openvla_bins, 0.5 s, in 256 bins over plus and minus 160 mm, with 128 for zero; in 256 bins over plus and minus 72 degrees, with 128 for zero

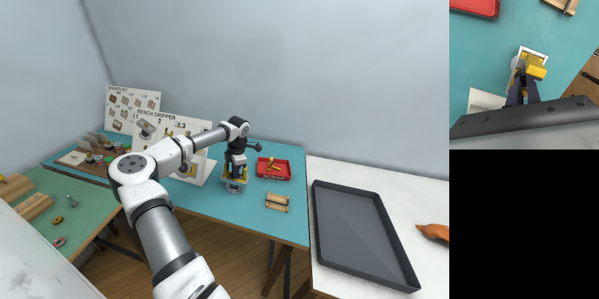R 45 99 741, -1 79 61, 26 59 -77, 12. Base. Camera 1477, 0 -79 -61

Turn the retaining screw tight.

129 128 128 128 208 189 1 128 128 128
